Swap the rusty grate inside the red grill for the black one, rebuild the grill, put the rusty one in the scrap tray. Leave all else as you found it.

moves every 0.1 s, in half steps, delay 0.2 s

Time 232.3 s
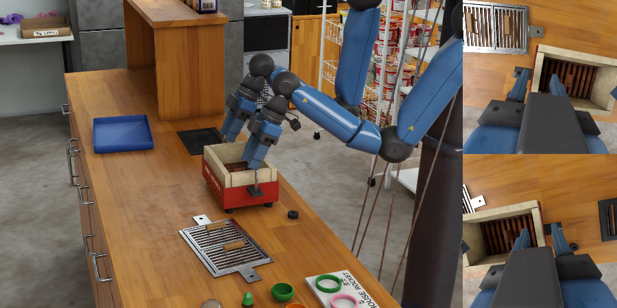C524 R496675684456589486470500595046e587664712 L511675636459591487470500596046e605656626

R501528494 L501528494
R501530498 L501532498
R500526500 L500528500
R500522500 L500520500
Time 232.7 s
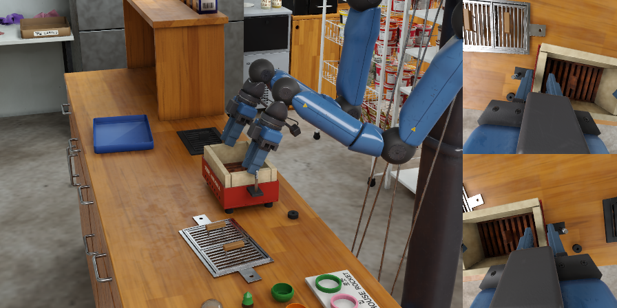C524 R496680683456589486470500595032e589664712 L511681634460591487470500595032e607657625

R500512500 L500512500
hold
hold
hold
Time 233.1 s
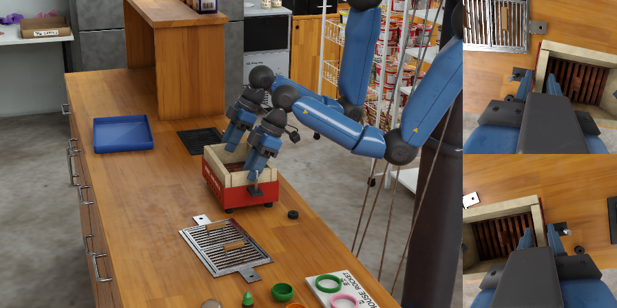C524 R495683683456589486470500595032e590664713 L511684634460591487470500595032e608658625

R502500501500500500468 L502498501500500500468
hold
L500500500
hold
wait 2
